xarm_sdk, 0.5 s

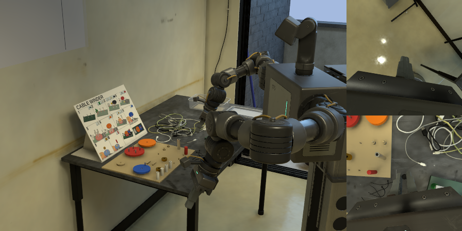R 324 -587 98, 40 -14 -90, -34 -94 0, 13. L 507 291 202, 42 0 -91, 0 -100 0, 0. Base. Camera 699 1454 925, -11 -93 -34, -99 12 0
right.set_servo_cartesian([323.7, -587.0, 97.5, -179.7, -25.2, -19.8])
right.set_gripper_position(100)
left.set_servo_cartesian([507.0, 290.5, 202.2, -179.8, -24.8, 0.0])
left.set_gripper_position(0)
base.move(0.0, 0.0, 0.0)

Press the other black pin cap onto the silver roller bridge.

right.set_servo_cartesian([254.2, -636.1, 98.9, -179.6, -25.1, -41.3])
right.set_gripper_position(0)
left.set_servo_cartesian([507.2, 290.7, 202.1, -179.8, -24.8, 0.0])
